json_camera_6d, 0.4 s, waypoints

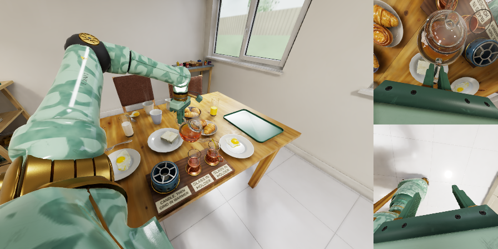R 461 392 24, 0 80 60, 75 39 -53, 78. L -30 -20 627, -2 80 60, -49 51 -70, 10. Base. Head 48 36. Camera 565, 0 -81 -59
{"right": {"position": [0.461, 0.392, 0.024], "rotation": [0.659, -0.449, 0.604, 0.752, 0.391, -0.530], "gripper": 0.078}, "left": {"position": [-0.030, -0.020, 0.627], "rotation": [0.871, 0.308, -0.383, -0.491, 0.514, -0.704], "gripper": 0.010}, "base": [0.000, 0.000, 0.000], "head": [0.839, 0.628]}

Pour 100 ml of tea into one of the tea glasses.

{"right": {"position": [0.461, 0.392, 0.024], "rotation": [0.659, -0.449, 0.604, 0.752, 0.392, -0.530], "gripper": 0.078}, "left": {"position": [-0.030, -0.022, 0.625], "rotation": [0.871, 0.298, -0.391, -0.491, 0.514, -0.703], "gripper": 0.000}, "base": [0.000, 0.000, 0.000], "head": [0.839, 0.628]}
